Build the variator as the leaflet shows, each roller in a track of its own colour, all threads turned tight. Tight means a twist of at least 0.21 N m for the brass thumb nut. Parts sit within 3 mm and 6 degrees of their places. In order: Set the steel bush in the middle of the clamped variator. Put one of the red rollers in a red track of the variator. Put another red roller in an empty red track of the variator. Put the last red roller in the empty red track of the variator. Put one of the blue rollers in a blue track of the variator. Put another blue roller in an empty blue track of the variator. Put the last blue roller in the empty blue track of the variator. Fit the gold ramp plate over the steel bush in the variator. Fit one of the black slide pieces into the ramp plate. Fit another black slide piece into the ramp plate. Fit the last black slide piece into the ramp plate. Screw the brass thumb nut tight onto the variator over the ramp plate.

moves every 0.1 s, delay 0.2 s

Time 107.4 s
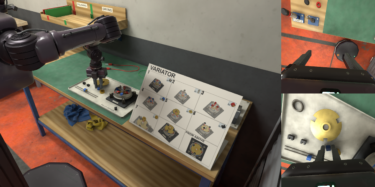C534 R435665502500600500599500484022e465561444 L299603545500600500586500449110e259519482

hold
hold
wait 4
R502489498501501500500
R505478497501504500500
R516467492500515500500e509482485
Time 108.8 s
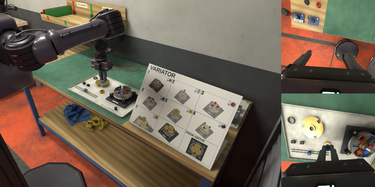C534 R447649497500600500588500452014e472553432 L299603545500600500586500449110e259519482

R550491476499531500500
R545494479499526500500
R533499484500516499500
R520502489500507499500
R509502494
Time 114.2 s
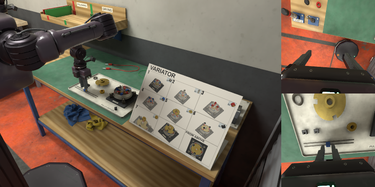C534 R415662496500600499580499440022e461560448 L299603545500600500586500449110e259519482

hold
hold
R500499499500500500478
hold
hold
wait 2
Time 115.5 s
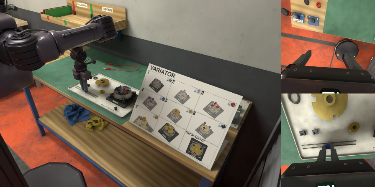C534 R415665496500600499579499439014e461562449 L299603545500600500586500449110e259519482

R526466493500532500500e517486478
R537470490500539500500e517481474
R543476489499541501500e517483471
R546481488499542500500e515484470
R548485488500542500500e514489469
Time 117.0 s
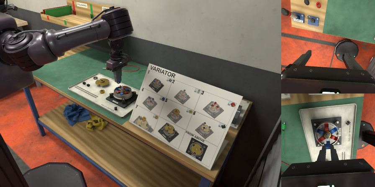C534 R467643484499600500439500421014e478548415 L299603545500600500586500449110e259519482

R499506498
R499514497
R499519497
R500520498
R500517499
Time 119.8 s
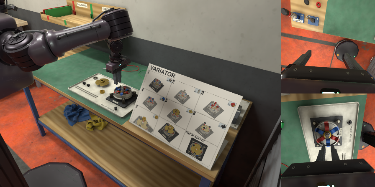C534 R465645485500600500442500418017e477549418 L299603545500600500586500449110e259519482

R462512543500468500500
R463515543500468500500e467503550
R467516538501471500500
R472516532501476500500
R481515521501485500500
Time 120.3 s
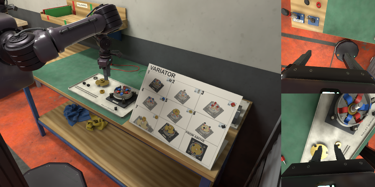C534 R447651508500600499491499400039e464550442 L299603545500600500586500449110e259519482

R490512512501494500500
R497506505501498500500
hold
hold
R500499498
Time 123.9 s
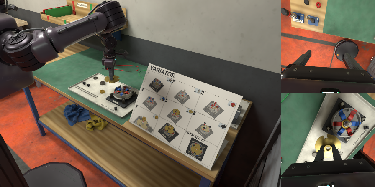C534 R459645495500600500494500400025e471546431 L299603545500600500586500449110e259519482

R525500471500506500500
R514505483500503499500
R506504492
hold
hold
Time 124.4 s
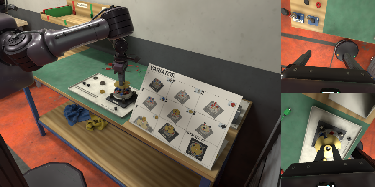C534 R473644479500600499480500402025e479547411 L299603545500600500586500449110e259519482

R499499499
hold
hold
R500501499
R500503500500501501500
R499505499500503501500
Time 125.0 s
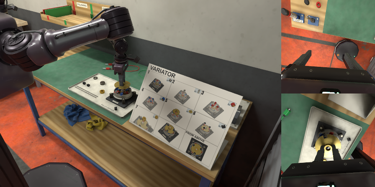C534 R473645479500600499481499402025e479547411 L299603545500600500586500449110e259519482

R499508499500503500500
R500512499501503500500
R500514499501504500500
R500512499
R500509499e501510504
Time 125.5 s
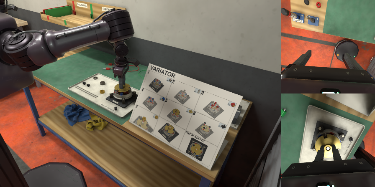C534 R473650479499600500475499403025e479549412 L299603545500600500586500449110e259519482

hold
hold
hold
R500499499500500500510
R500499499500500500508
hold
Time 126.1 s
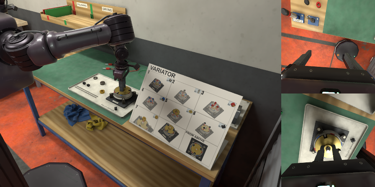C534 R473653479499600500474500403025e480553412 L299603545500600500586500449110e259519482

hold
R499495499
R499487499
R500481497
R499481495
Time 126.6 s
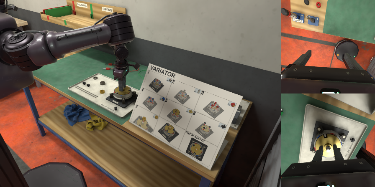C534 R473652479499600500474500403033e480552412 L299603545500600500586500449110e259519482

R496484486500496500489
R492489472500490500500
R489498458500485500500
R486511449500481500500
R487525454500480500500e501512468
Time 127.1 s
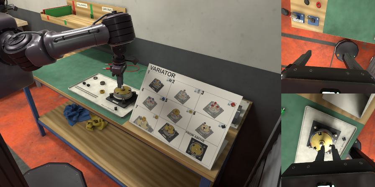C534 R471644471500600500484500401022e480550404 L299603545500600500586500449110e259519482

R491534469500482500500e501515482
R495534483500487500500e502519492
R497526492500493500500e502518498
R499514497500497500500e501511501
hold
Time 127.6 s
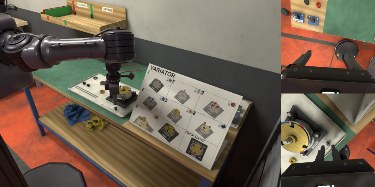C534 R466659453500600500515500401022e482558388 L299603545500600500586500449110e260519482

R500500499
hold
hold
hold
hold
R499500500
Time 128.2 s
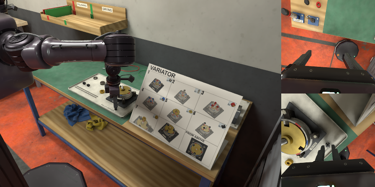C534 R466661453500600500516500401022e482560388 L299603545500600500586500449110e259519482

hold
hold
hold
R500505499
R500511499
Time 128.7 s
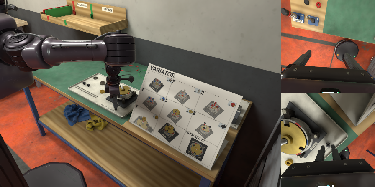C534 R466661453500600500516500401022e482560389 L299603545500600500586500449110e259519482

R500512499
R500510499
R500506499
hold
R499499499
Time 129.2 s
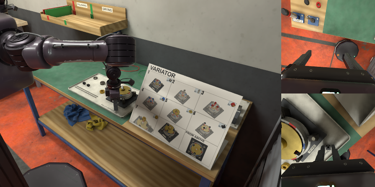C534 R466666453500600500516500401022e482562390 L299603545500600500586500449110e259519482

R499499499500500500478
hold
hold
hold
hold
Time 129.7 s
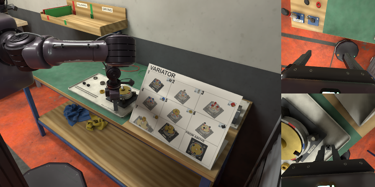C534 R466667453500600500516500401016e482562391 L299603545500600500586500449110e259519482

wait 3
R500491499
R500480500500501500500
R502464502500504500500
R505452506500508500500
R511449516500510500500
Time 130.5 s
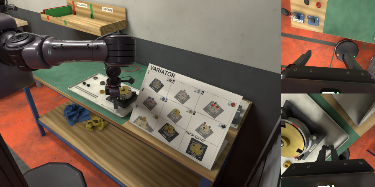C534 R466662453500600500516500401015e482561389 L299603545500600500586500449110e259519482

R517454526499510500500e499477522
R524470536499510500500e499477534
R528490541500510500500e498487541
R525511537500508500500
R520523528501507499500
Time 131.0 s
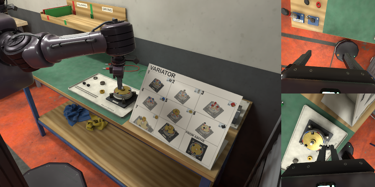C534 R473639465500600499498499400015e481552395 L299603545500600500586500449110e260519482

R511524515501505499500
R504518504
R501509499
R500503499
hold
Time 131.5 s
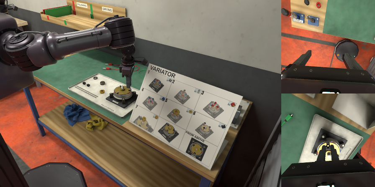C534 R482648478500600499487499401015e480554409 L299603545500600500586500449110e259519482

hold
R500501499
R499503498
R499503498
R500503498
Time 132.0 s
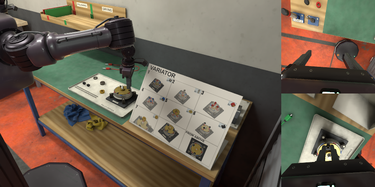C534 R482649478500600500487500401015e480554409 L299603545500600500586500449110e259519482

R501504499
R501504499
R500504499
R500504498
R500503498
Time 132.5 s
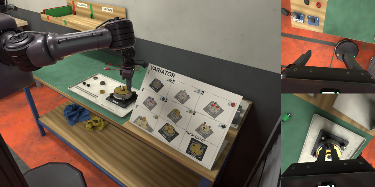C534 R482652478500600500487500401015e481555409 L299603545500600500586500449110e259519482

hold
hold
R500500499500500500510
R500500499500500500507
hold
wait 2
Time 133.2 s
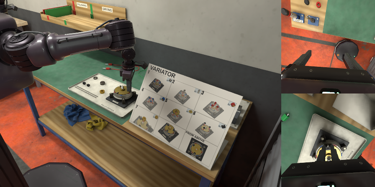C534 R482653478500600500487500401015e481556410 L299603545500600500586500449110e259519482

hold
R500497499
R499489499
R498479500
R491467504500495500500e497485503
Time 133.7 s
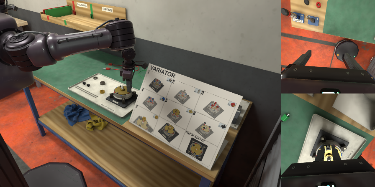C534 R483652478500600499487499401022e481556410 L299603545500600500586500449110e259519482

R481460509500490500500e495478506
R466467518500485500500e491475518
R453481525500480500500e488480530
R446495529500478500500e486489538
R445506529500478500500e484497542
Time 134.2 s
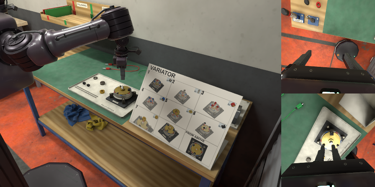C534 R471636484500600500506500400022e478547412 L299603545500600500586500449110e259519482

R446514528500478500500e481502545
R447518528500479501500e478507546
R447521527500479501500e475509545
R448523527501478500500e471511544
R449525527501478500500e469518542
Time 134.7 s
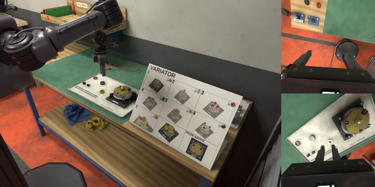C534 R441642500500600499546499411022e469545434 L299603545500600500586500449110e259519482

R450526526500479501500
R456526523500483500500
R463524519501487500500
R474518512501493500500
R485512507501498500500
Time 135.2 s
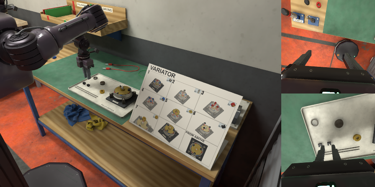C534 R414656515501600499575499434022e451554456 L299603545500600500586500449110e259518482

R494506503
hold
hold
R500499498
hold
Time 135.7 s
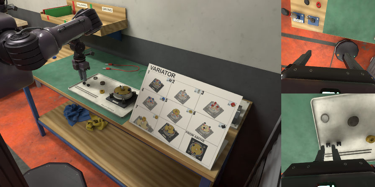C534 R408661518501600500578499437022e443558462 L299603545500600500586500449110e259518482

hold
R501499498
hold
hold
R500499498
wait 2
R500505499500498500500
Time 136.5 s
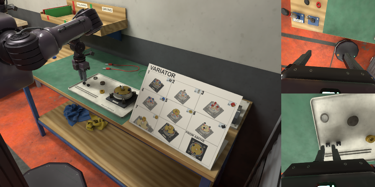C534 R408661518501600500578499437022e444558462 L299603545500600500586500449110e259518482

R501510499500497500500
R501512498
R501510499
R500506499
hold
